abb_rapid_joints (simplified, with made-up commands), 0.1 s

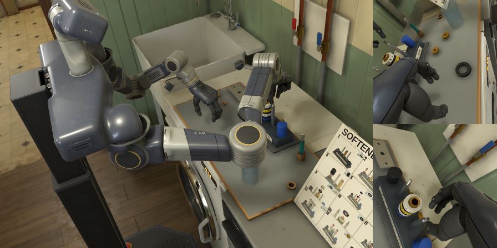R joints 24 88 -79 71 79 -63 9, 619 -42 1039, -1 0 -100, 79 61 0, 24, tips 15 27 124, 24 67 125, 6 65 125, -10 41 66, -21 39 59. L joints 50 46 -70 117 57 -86 -6, 408 87 958, 0 0 -100, -57 82 1, 51, tips 15 -13 124, 24 -80 126, 6 -80 126, -10 -40 66, -21 -39 60. Torso joints 588. Base. Camera 44 -940 1839, 20 74 -64, 92 -37 -15
T_ROB_R: MoveAbsJ [24.2,88.2,-79.1,70.9,79.3,-63.1,9.3], v10, fine, tool0;
T_ROB_R: g_MoveTo 23.9;
T_ROB_R: Set_thumb [15.1,27.2,124.4];
T_ROB_R: Set_index [23.7,67.0,125.3];
T_ROB_R: Set_middle [6.0,65.2,125.0];
T_ROB_R: Set_ring [-9.7,40.7,65.7];
T_ROB_R: Set_little [-21.2,38.6,59.4];
T_ROB_L: MoveAbsJ [49.7,46.2,-70.3,117.3,57.3,-85.7,-5.7], v10, fine, tool0;
T_ROB_L: g_MoveTo 51.5;
T_ROB_L: Set_thumb [15.2,-13.3,124.4];
T_ROB_L: Set_index [23.6,-79.6,125.9];
T_ROB_L: Set_middle [6.4,-80.1,125.6];
T_ROB_L: Set_ring [-9.9,-40.4,66.2];
T_ROB_L: Set_little [-21.1,-39.0,59.6];
Set_torso [588.2];
Set_base [0.0,0.0,0.0];

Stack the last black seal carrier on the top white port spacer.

T_ROB_R: MoveAbsJ [30.8,87.4,-79.4,73.1,80.2,-62.4,7.2], v300, fine, tool0;
T_ROB_R: g_MoveTo 17.9;
T_ROB_R: Set_thumb [15.1,29.5,123.2];
T_ROB_R: Set_index [23.2,65.1,124.8];
T_ROB_R: Set_middle [6.1,64.4,124.5];
T_ROB_R: Set_ring [-9.8,40.7,65.9];
T_ROB_R: Set_little [-21.2,39.6,58.9];
T_ROB_L: MoveAbsJ [44.9,44.8,-73.3,114.2,57.3,-82.3,-10.8], v300, fine, tool0;
T_ROB_L: g_MoveTo 51.4;
T_ROB_L: Set_thumb [15.3,-13.8,124.4];
T_ROB_L: Set_index [23.6,-79.7,126.0];
T_ROB_L: Set_middle [6.4,-80.2,125.6];
T_ROB_L: Set_little [-20.9,-38.9,59.6];
Set_torso [585.6];
